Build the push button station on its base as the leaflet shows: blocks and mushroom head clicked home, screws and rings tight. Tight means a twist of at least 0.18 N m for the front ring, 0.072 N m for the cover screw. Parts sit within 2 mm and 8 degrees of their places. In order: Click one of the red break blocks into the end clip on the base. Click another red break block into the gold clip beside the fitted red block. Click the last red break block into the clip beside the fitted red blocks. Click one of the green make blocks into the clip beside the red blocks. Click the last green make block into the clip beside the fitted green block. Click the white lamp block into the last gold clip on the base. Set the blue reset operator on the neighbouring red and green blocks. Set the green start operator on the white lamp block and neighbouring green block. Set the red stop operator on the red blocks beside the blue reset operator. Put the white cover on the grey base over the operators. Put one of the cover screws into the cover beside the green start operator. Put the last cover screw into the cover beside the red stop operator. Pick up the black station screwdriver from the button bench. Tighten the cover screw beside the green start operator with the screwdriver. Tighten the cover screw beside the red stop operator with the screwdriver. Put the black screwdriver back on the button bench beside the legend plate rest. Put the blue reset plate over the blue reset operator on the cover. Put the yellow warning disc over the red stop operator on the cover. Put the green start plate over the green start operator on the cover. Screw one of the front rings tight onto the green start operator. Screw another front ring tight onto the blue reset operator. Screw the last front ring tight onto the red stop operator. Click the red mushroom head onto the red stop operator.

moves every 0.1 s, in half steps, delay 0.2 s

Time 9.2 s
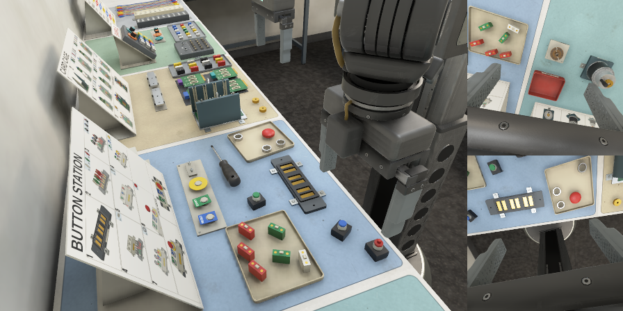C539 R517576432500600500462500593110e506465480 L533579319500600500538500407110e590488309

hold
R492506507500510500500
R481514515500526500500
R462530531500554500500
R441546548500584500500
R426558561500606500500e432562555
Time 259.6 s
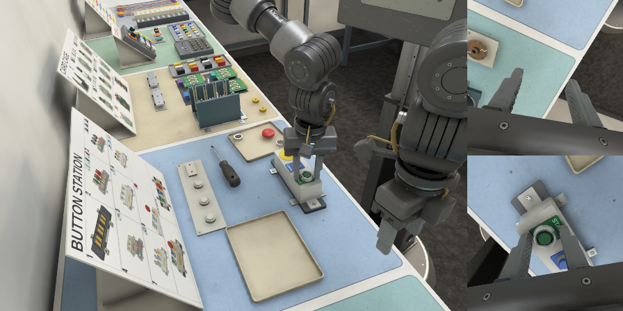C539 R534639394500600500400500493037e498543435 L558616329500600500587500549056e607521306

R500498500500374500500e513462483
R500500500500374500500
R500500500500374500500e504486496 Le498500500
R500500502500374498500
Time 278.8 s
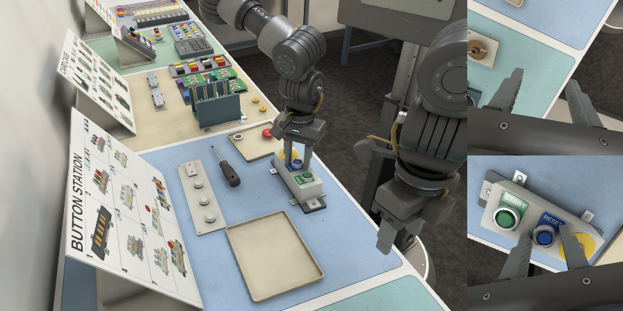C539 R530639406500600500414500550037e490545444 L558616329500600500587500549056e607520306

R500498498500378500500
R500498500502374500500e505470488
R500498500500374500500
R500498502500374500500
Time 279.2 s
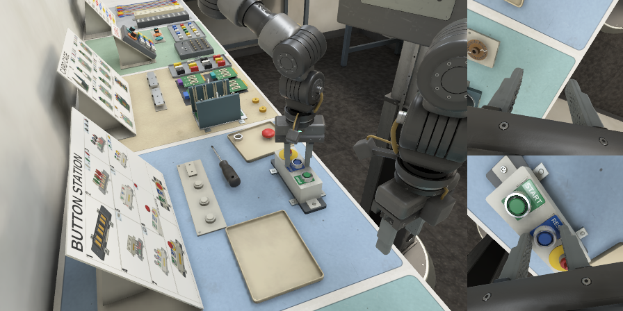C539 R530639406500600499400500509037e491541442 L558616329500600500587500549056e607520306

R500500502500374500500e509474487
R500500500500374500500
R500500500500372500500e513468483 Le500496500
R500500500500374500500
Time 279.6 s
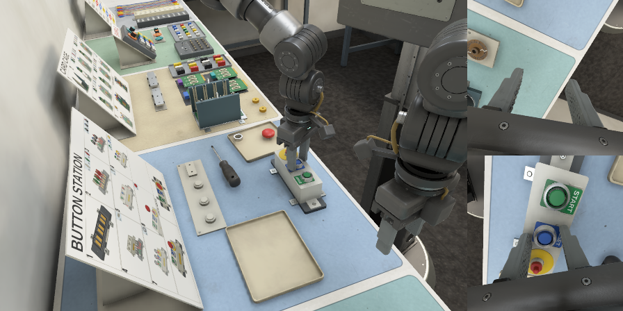C539 R530639406500600500439500421037e492536440 L558616329500600500587500549056e607520306

R500498500500374500500
R500500500500374500500e502492496
R500500500500374500500
R500500502500374500500e496502502
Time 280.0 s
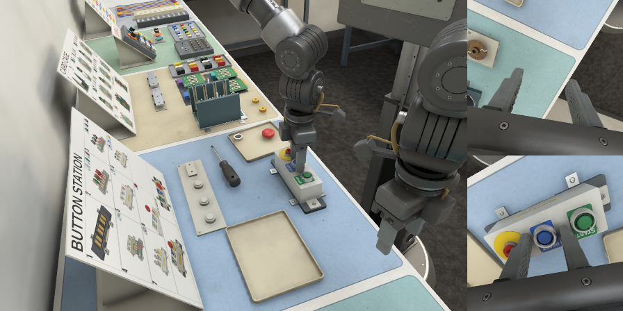C539 R530639406500600500524500403037e494530437 L558616329500600500587500549056e607520306

R500500500500374500500
R500500500500374500500e498506502
R500500500500374500500
R500500502500374500500e494504504
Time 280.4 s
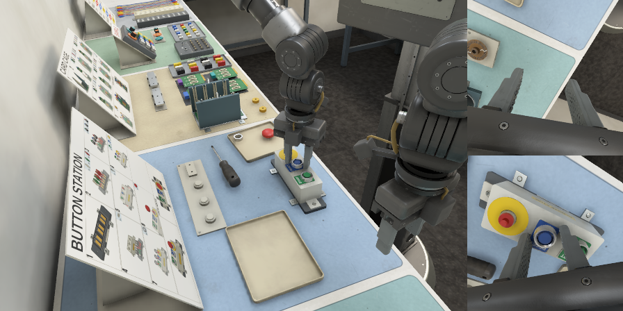C539 R530639406500600500585500448037e495529436 L558616329500600500587500549056e607520306

R500498500500374500500
R500500500500374500500e496502502
R500500500500374500500e500502500
R500500500500374500500e494506504
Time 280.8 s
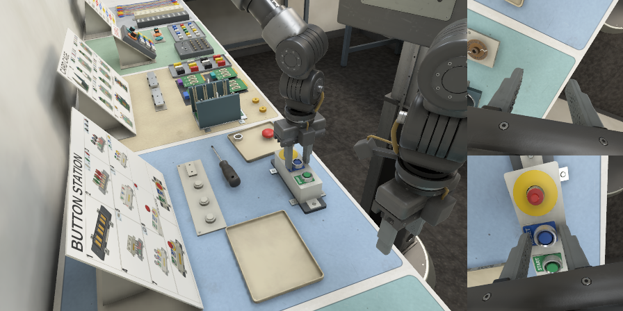C539 R530639406500600500594500534037e495529436 L558616329500600500587500549056e607520306

R500500500500374500500e500502500
R500500500500374500500
R500500502500374500500
R500498500500382500483
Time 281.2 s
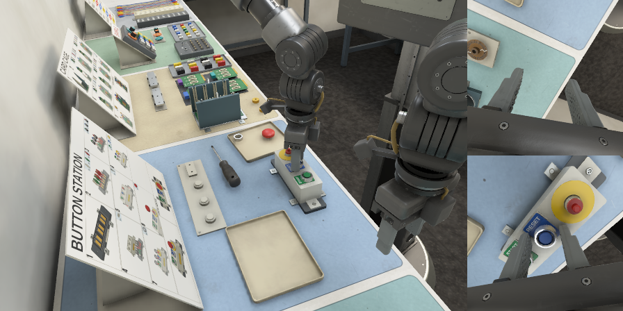C539 R530639406500600500523500597037e494530437 L558616329500600500587500549056e607520306

R500500500502422500500
R500500500
R500500502500496500500
hold
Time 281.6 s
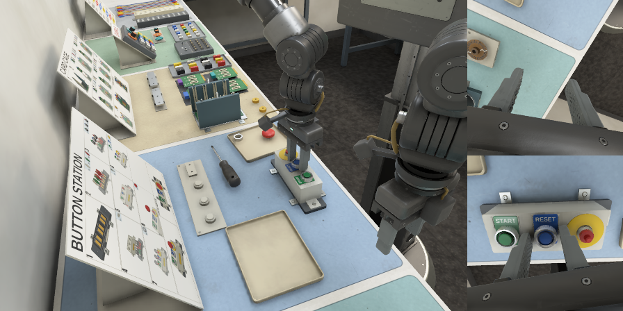C539 R530639406500600500448500586029e497526435 L558616329500600500587500549056e607520306

hold
R500500500
R500500500500500500490
hold
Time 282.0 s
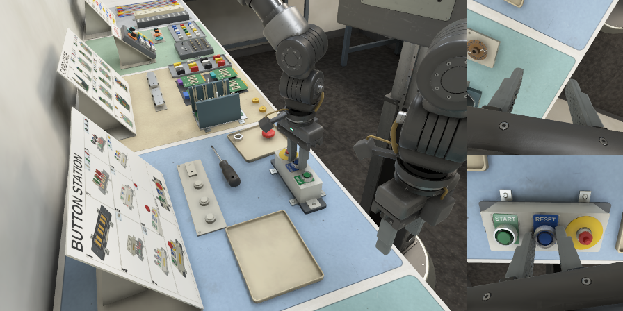C539 R530639406500600500447500585027e497526435 L558616329500600500587500549056e607520306

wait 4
R500500500500550500500
R500500500500600500500
R500500500500626500500
R500500500500624500500
R500500500500626500500e489526513
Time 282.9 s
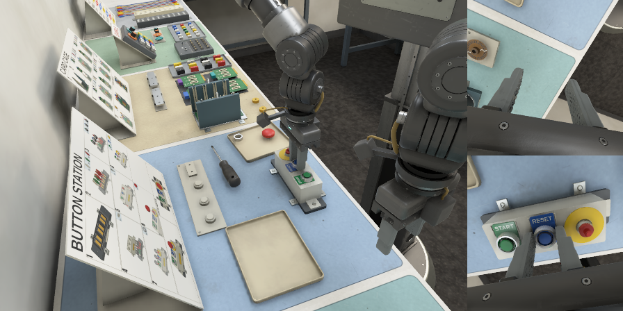C539 R530639406500600500478500597027e495528436 L558616329500600500587500549056e607520306

R500500500500626500500
R500500500500626500500
R500500500500626500500
R500500500500626500500e493522511
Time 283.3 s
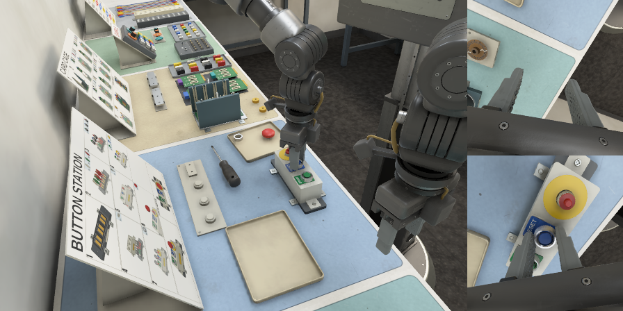C539 R530639406500600500561500579027e493534439 L558616329500600500587500549056e607519306

R500500500500626500500
R500500500500626500500
R500500500500628502500
R500500500500626502500
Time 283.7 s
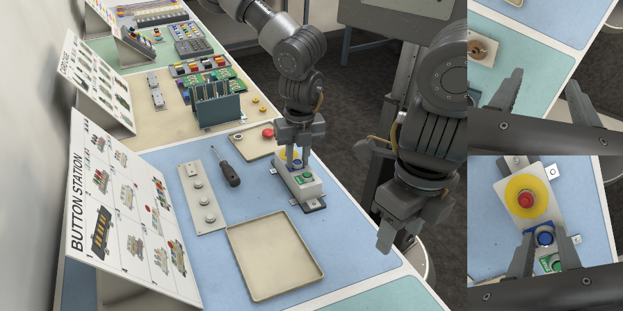C539 R530639406500600500600500503027e491539441 L558616329500600500587500549056e607520306

R500500500500626500500e498516506
R498500500500626500500e498498502
R498500500500626500500
R500500500500626502500e500500500
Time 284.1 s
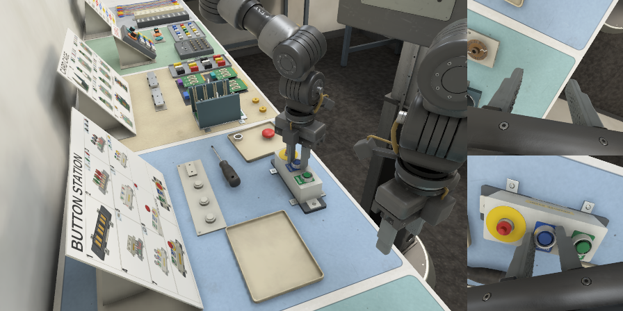C539 R530639406500600500565500424027e490544443 L558616329500600500587500549056e607520306

R498500500500626502500e502494496
R498500500500626500500e502492496
R498500500500628500500e500494498
R498500500500626500500
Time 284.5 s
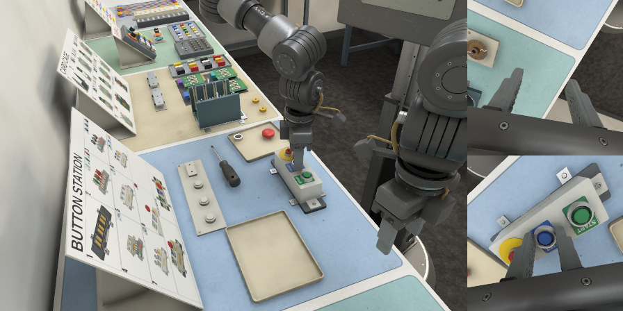C539 R530639406500600500482500402027e490544443 L558616329500600500587500549056e607520306

R500500500500628500500e502498498
R498500500500626500500
R500500500500626502500e500508502
R500500502500626502500e500510502
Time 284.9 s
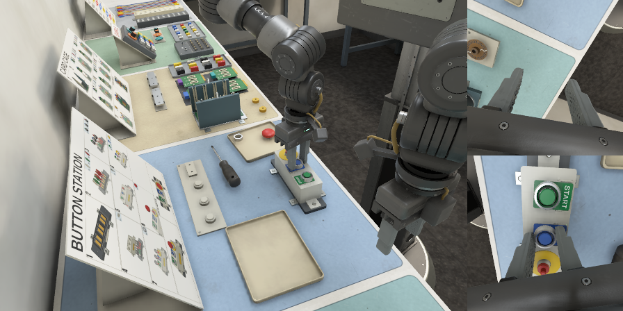C539 R530639406500600500411500453027e490544443 L558616329500600500587500549056e607520306

R500500500500618500510e502494496
R500500500500576500500
R500500500500532500500
hold
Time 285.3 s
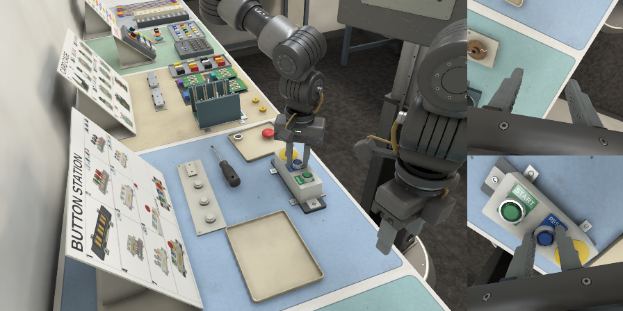C539 R530639406500600500407500538027e490545444 L558616329500600500587500549056e607520306

R500500502500492500500
R500500502500450500500
R500500500500404500500e503480492
R500500500500378500500
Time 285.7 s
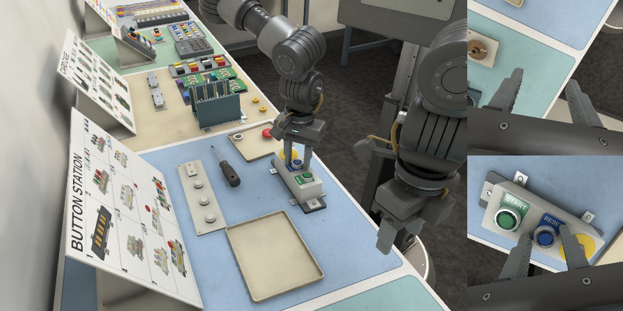C539 R530639406500600500413500549037e490545443 L558616329500600500587500549056e607520306

R500498500500374500500e505468488
R500500500500376500500
R500498500500374500500
R500500502500374500500e509474487
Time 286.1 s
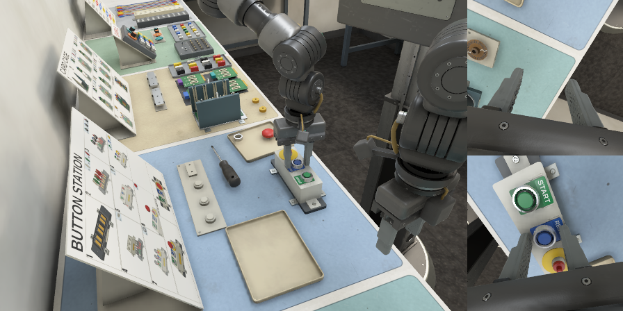C539 R530639406500600500403500475037e491540442 L558616329500600500587500549056e607520306

R500500500500374500500
R500500500500372500500
R502500500500374500500e513472483
R500498500500374500500
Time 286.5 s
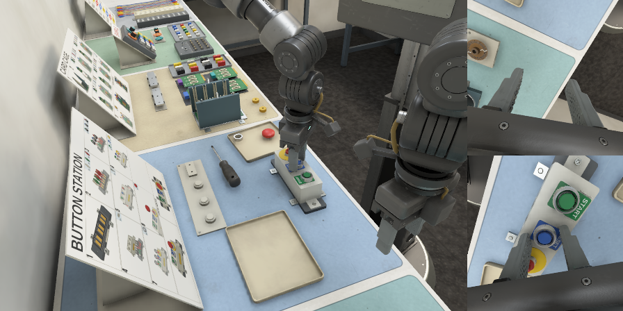C539 R530639406500600500458500409037e493534439 L558615329500600500587500549056e607519306

R500498500500374500500e504488494
R500498500500372500500
R500502502500374500500e496506502
R498500502500374500500
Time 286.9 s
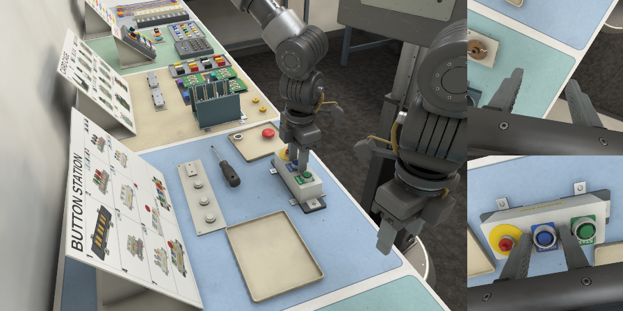C539 R530639406500600500545500411037e495530437 L558616329500600500587500549056e607520306

R500500500500374500500e496506502
R500498498500374500500
R502500500500374498500e498504502
R500500500500374500500e498498500
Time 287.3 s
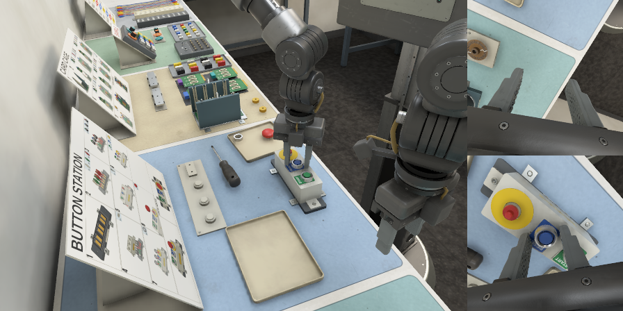C539 R530639406500600500598500478037e495530437 L558615329500600500587500549056e607520306

R500500502500374500500e496504502
R498500502500374500500e498498500
R500500500500374500500e502498498
R500500500500374500500e502500498
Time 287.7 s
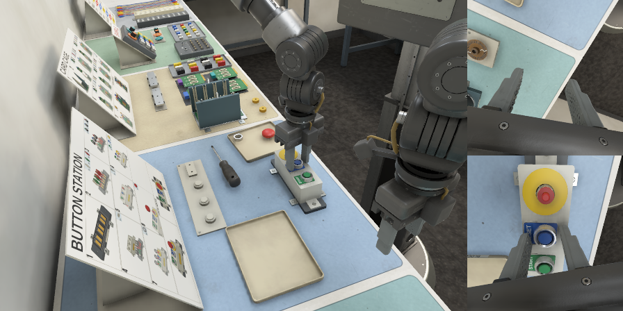C539 R530639406500600500578500563037e495530437 L558616329500600500587500549056e607520306

R500500500500372500500
R500500500500374500500
R500500500500382500483
R500500502500424500500
